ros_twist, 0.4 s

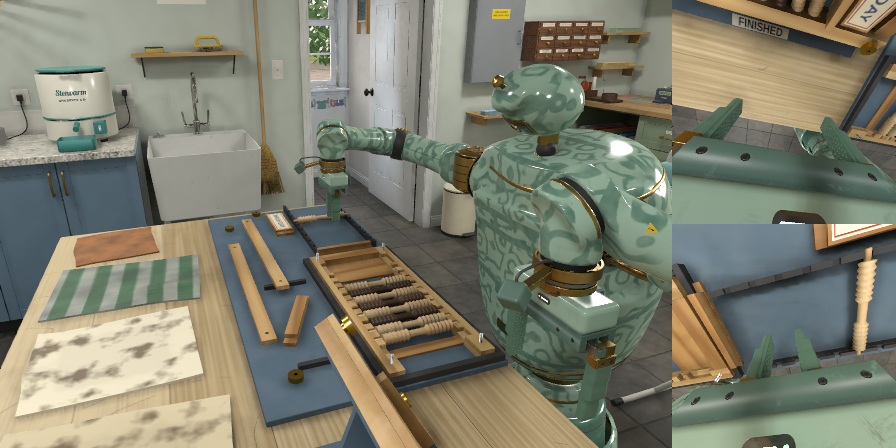R 409 -425 962, 0 1 -100, 0 -100 -1, 30. L 415 378 1040, 0 -1 -100, 0 -100 1, 110. Base. Camera 803 748 1420, -30 -88 -37, -94 33 -1

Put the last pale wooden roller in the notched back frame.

right_twist: {linear: {x: -0.007, y: -0.232, z: 0.001}, angular: {x: -0.01, y: 0.00, z: -0.02}}
right_gripper: {position: 0.030}
left_twist: {linear: {x: 0.000, y: 0.000, z: 0.000}, angular: {x: 0.00, y: 0.00, z: 0.00}}
left_gripper: {position: 0.110}
cmd_vel: {linear: {x: 0.000, y: 0.000}, angular: {z: 0.000}}
